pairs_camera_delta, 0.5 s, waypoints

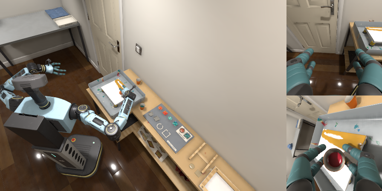R -167 -44 1316, -32 -22 92, 62 69 37, 38, tips 19 -27 131, 19 27 131, -19 28 131, -19 -28 132. L -751 -243 1342, 59 -12 80, 67 62 -41, 100, tips 19 58 131, 19 -58 131, -19 -58 131, -19 58 131. Base. Camera 1174, 8 -60 -79

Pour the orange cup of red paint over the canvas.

R: position x=-5 y=+3 z=-2 rotation rx=+0.4 ry=-2.1 rz=+0.1 grip=+1 thumb thumb_x=+0 thumb_y=+0 thumb_z=+0 index index_x=+0 index_y=+0 index_z=+0 middle middle_x=+0 middle_y=-7 middle_z=-2 ring ring_x=+0 ring_y=+7 ring_z=-2 | L: position x=+0 y=+0 z=+1 grip=+1 index index_x=+0 index_y=+0 index_z=+0 middle middle_x=+0 middle_y=+0 middle_z=+0 ring ring_x=+0 ring_y=+0 ring_z=+0 | base forward=+0 left=+0 turn_left=+0.0
